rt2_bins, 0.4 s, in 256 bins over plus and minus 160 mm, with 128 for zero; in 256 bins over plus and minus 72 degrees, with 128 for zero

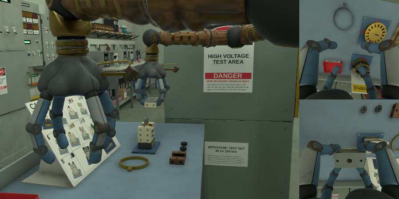R 747 -268 1027, 1 0 -100, 53 85 0, 75, tips 0 -47 178, 48 -1 178, -1 47 178, -49 1 178. L 539 541 1079, 0 0 -100, -93 37 0, 99, tips 0 59 179, 60 0 179, 0 -59 179, -59 0 179. Camera 155 1022 1274, 42 -89 -17, -91 -42 -2

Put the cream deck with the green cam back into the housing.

0 114 195 142 127 128 129 176 128 128 128 128 130 128 128 128 128 128 127 127 128 128 128 128 128 128 125 128 128 128 128 128 128 128 128 128 128 128 128
